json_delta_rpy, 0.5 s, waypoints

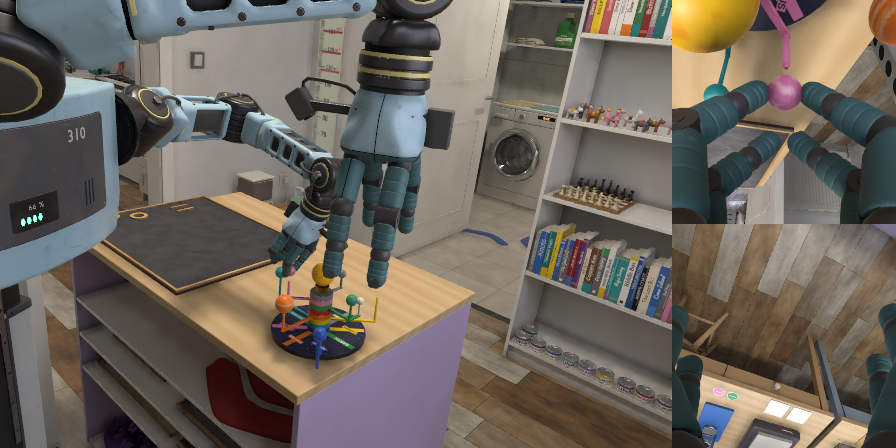R 563 -93 1218, 0 0 -100, 0 100 0, 112, tips 19 -66 131, 19 66 131, -19 66 131, -19 -66 131. L 298 390 935, -40 8 -91, -19 -98 0, 17, tips 18 17 131, 19 -16 131, -19 -10 129, -19 10 129. Base. Camera 648 -544 1400, -24 90 -35, 95 29 9

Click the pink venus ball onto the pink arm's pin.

{"right": {"position": {"x": 0.6, "y": 0.1, "z": -0.3}, "rotation": {"roll": 0.0, "pitch": 0.1, "yaw": 0.0}}, "left": {"position": {"x": 0.4, "y": -1.1, "z": -20.2}, "rotation": {"roll": 0.0, "pitch": 0.0, "yaw": -0.1}, "grip": 0.01, "thumb": {"thumb_x": 0.0, "thumb_y": -3.0, "thumb_z": -1.0}, "index": {"index_x": 0.0, "index_y": 5.0, "index_z": -2.0}, "middle": {"middle_x": 0.0, "middle_y": 0.2, "middle_z": 0.0}, "ring": {"ring_x": 0.0, "ring_y": 0.4, "ring_z": -0.4}}, "base": {"forward": -0.1, "left": 0.0, "turn_left": 0.0}}
